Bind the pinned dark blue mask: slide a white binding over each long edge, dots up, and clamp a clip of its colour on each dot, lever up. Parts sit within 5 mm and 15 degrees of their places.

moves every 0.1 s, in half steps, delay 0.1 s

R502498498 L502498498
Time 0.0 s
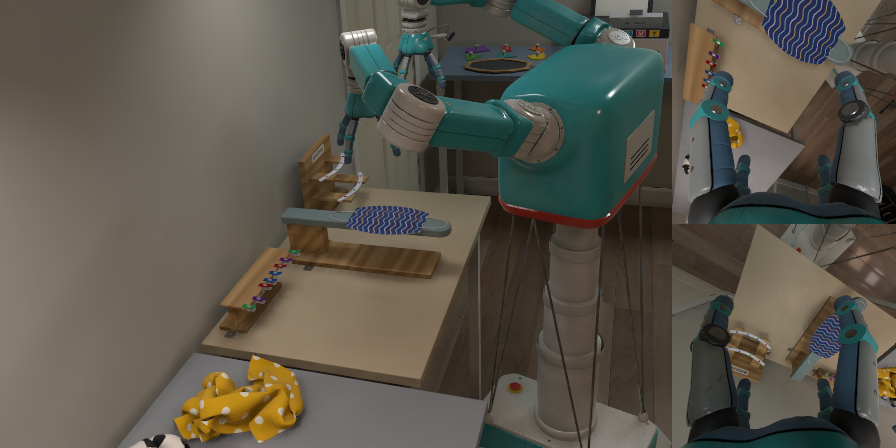C528 R535642702499600500440500420126t500427623i572500623m500572623r428500623e595602741 L501649618500600499560500580126t500573623i573500623m500427623r427500623e520609550

Ri502500499r498500499
Ri509500496r491500496
Ri512500494r488500494
Ri520500488r480500488
hold
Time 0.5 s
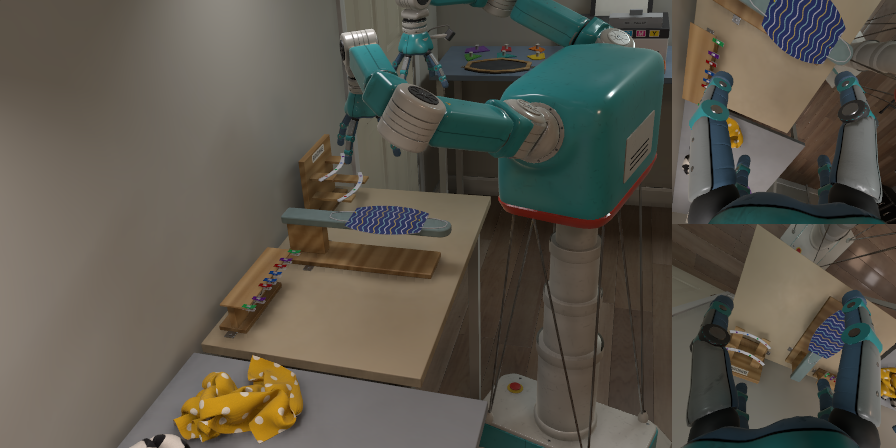C528 R535642702499600500440500420126t500427623i584500618m500572623r416500618e595602741 L501649618501600499560500580126t500573623i573500623m500427623r427500623e520609550

Ri512500491r488500491
Ri506500495r494500495
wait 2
Li502500499r498500499
Li508500496r492500496
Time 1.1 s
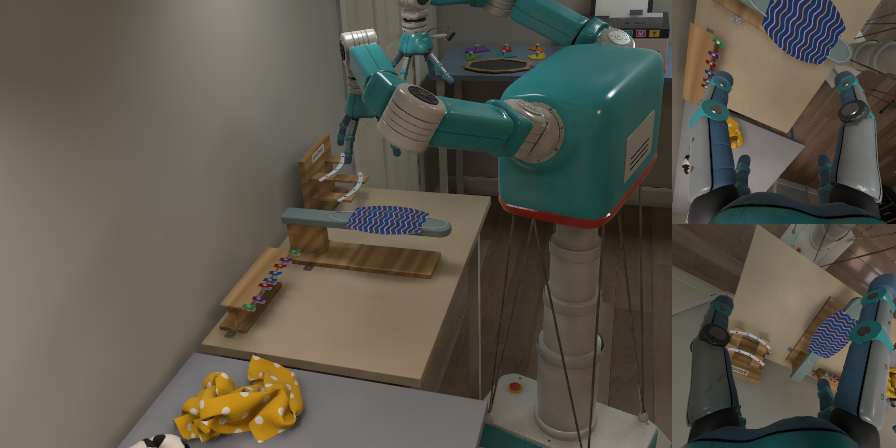C528 R535642702499600500440500420126t500427623i596500609m500572623r404500609e595603741 L501649618501600499560500580126t500573623i573500623m500427623r427500623e520609550

Li514500492r486500492
Li519500488r481500488
Li516500489r484500489
Li511500492r489500492
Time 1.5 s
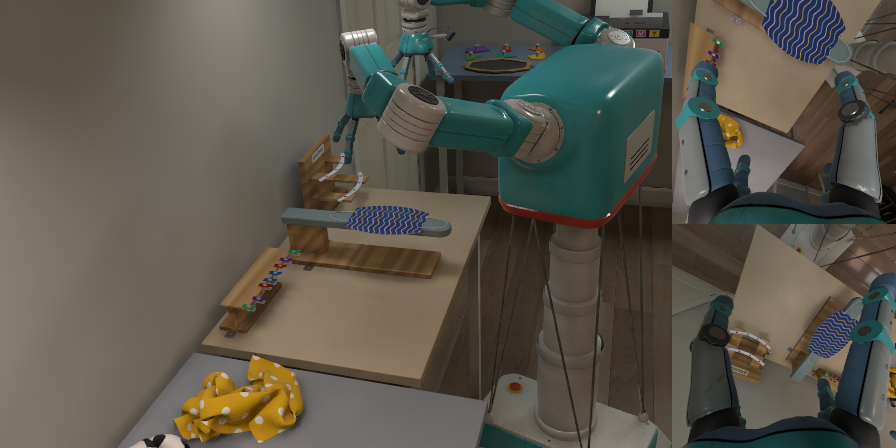C528 R535642702499600500440500420126t500427623i596500609m500572623r404500609e595603741 L501649618501600499560500580126t500573623i590500613m500427623r410500613e520609550

Li506500495r494500495
Li502500498r498500498
Li502500499r498500499
R502492500e494508504 L502492500i501500500r499500500
R502478500e486516508 L502478500i501500500r499500500e492496502
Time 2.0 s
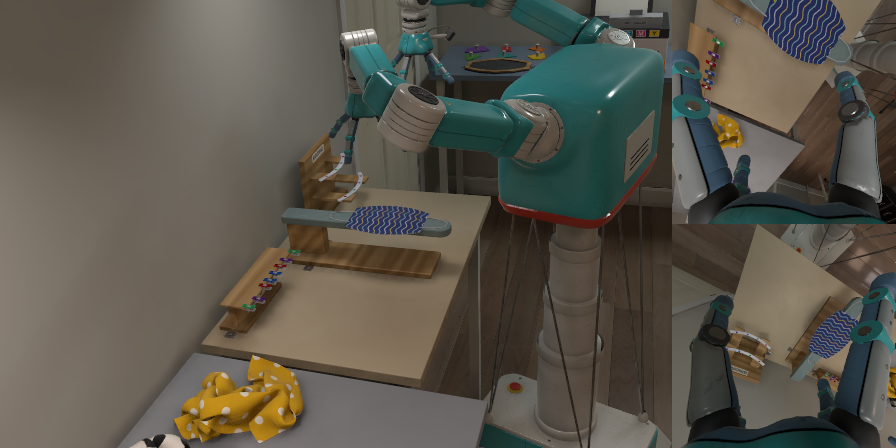C528 R535641702499600500440500420126t500427623i596500609m500572623r404500609e594603741 L501649618501600499560500580126t500573623i597500608m500427623r403500608e520609550

R502464498e482514506 L502462500e488490502
R500450498e482504500 L500454498e488482502
R500446498e484494496 L502448498e488476504
R502452500e488486498 L502452500e490472504
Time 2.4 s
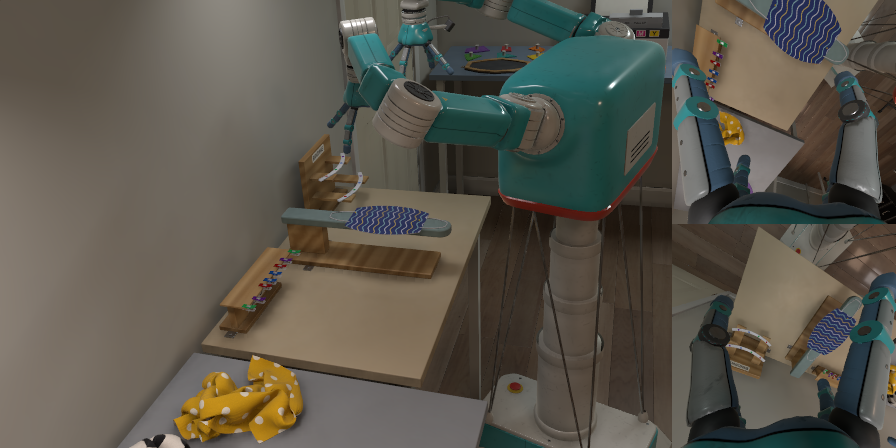C528 R535633702499600500440500420126t500427623i596500609m500572623r404500609e591604741 L501641618500600499560500580126t500573623i596500609m500427623r404500609e517605551

R502458500e492484498 L502456500e492472502
R502458500e490484496 L502456500e492476502
R502462498e490488496 L500462498e490480502
R502472498e492492500 L500474498e492484500
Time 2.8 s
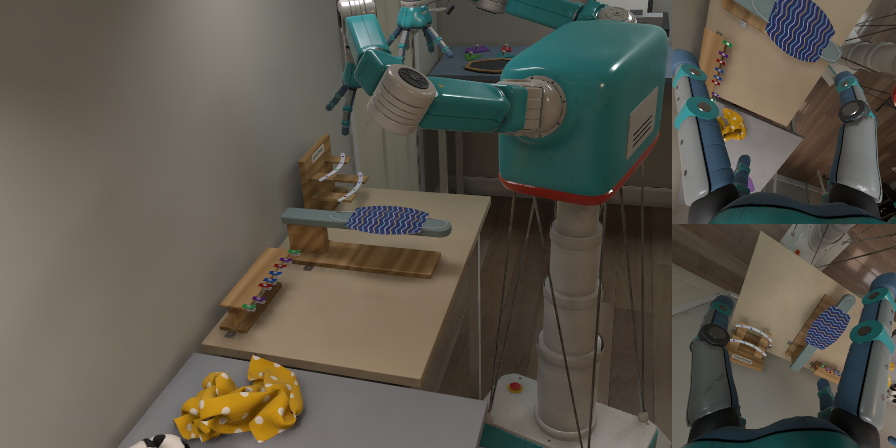C528 R535623702499600500440500420126t500427623i596500609m500572623r404500609e589600741 L501630618500600499560501580126t500573623i596500609m500427623r404500609e515599551

Re494500500 Le492498500
hold
hold
hold
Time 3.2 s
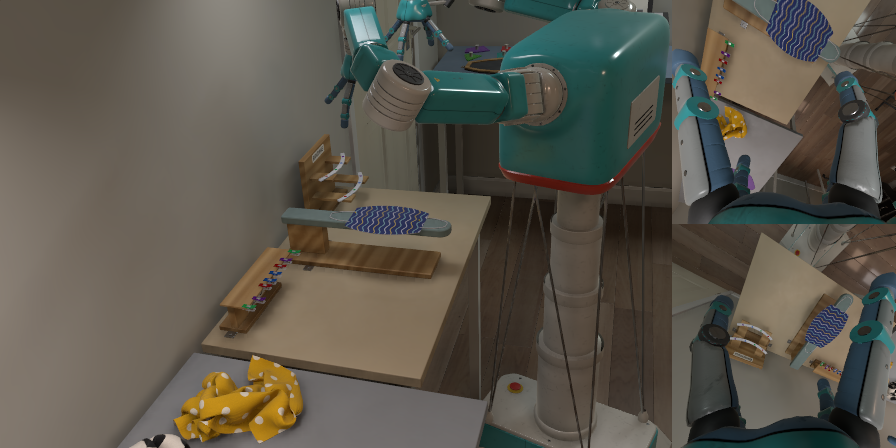C528 R535622702499600500440500420126t500427623i596500609m500572623r404500609e588600741 L501629618500600499560501580126t500573623i596500609m500427623r404500609e514599551

hold
L502496500 B500500502
B498500509
B495500522
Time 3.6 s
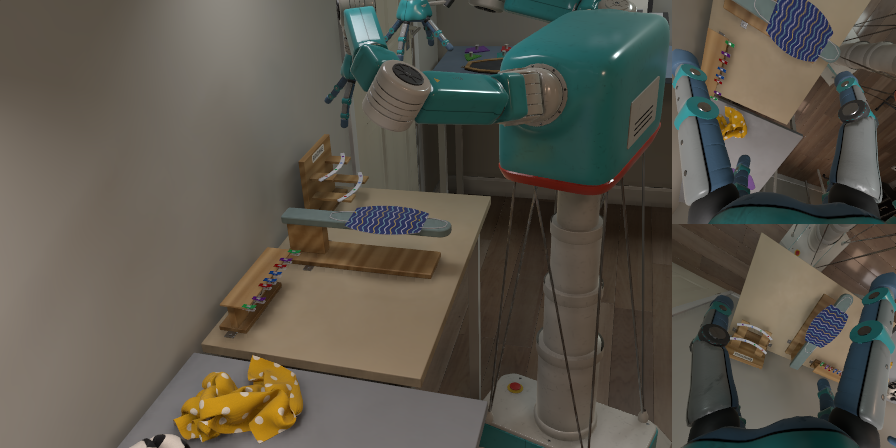C528 R535622702500600500441500419126t500427623i596500609m500572623r404500609e588600740 L501629617500600499559501581126t500573623i596500609m500427623r404500609e515599551

R504496494 L506496494 B492500537
B490501549
R502496496 B488503559
L498498500 B486504568
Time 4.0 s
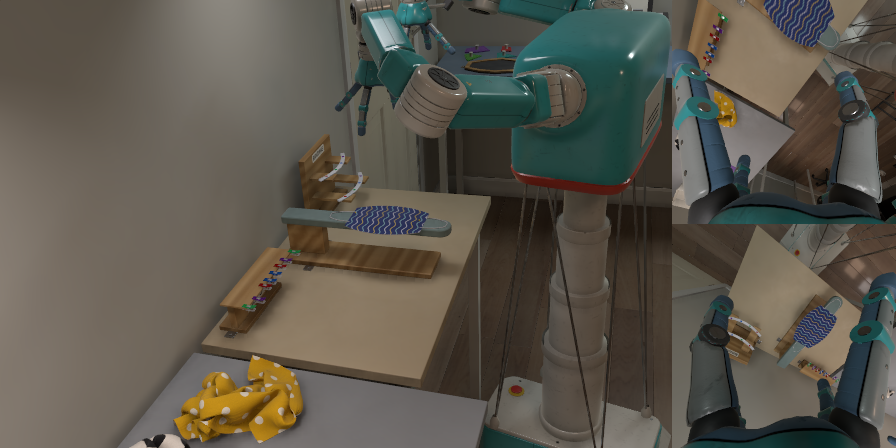C528 R534622689499600500451500413126t500427623i596500609m500572623r404500609e581600734 L511629600500600499549501587126t500573623i596500609m500427623r404500609e532599537

L498498500 B485505579
R502498496 B485506585
B485509586
R498498500 L500498500 B485510586
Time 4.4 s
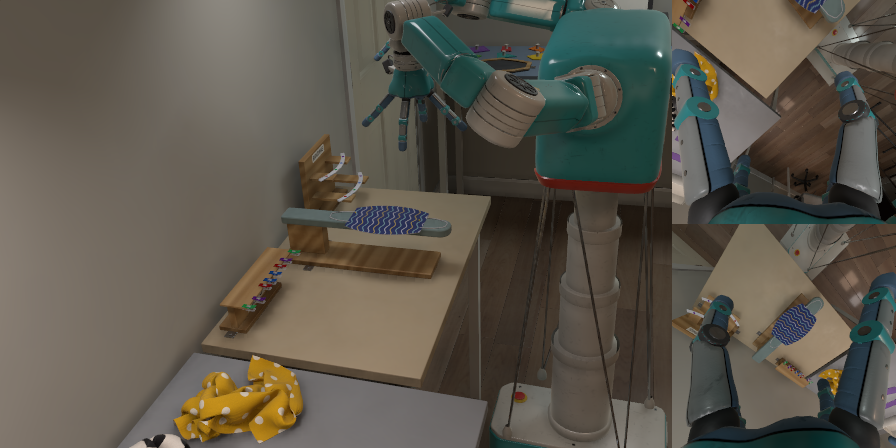C528 R533622669499600500469500405126t500427623i596500609m500572623r404500609e571600722 L528629578500600499531501595126t500573623i596500609m500427623r404500609e561599520

B486512583
L500498500 B488514574
B490516562
B493517550
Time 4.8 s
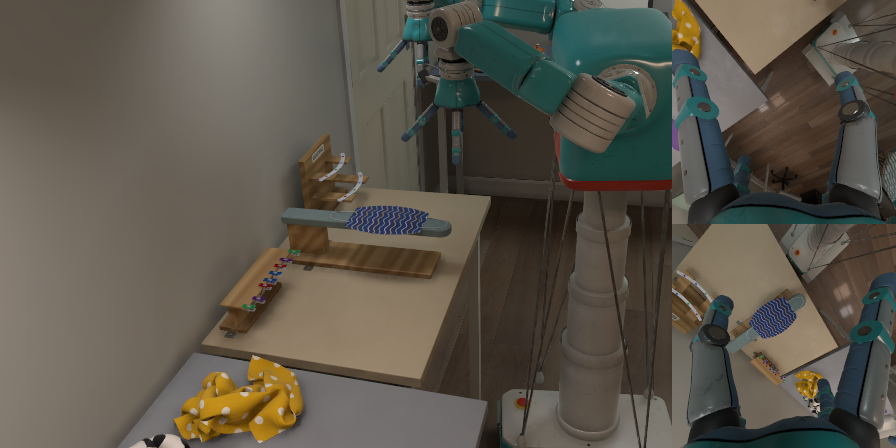C528 R536622651499600500486500401126t500427623i596500609m500572623r404500609e564600711 L547629560500600499514501599126t500573623i596500609m500427623r404500609e588599509

B497519535
R500498502
L498498502
hold
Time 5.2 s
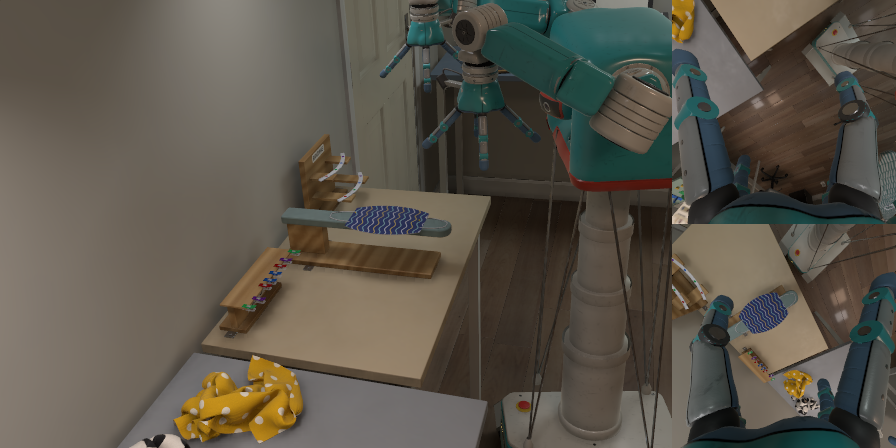C528 R536622647499600500491500400126t500427623i596500609m500572623r404500609e562600707 L551629557501600499509501600126t500573623i596500609m500427623r404500609e597599507

hold
hold
L500498500
hold
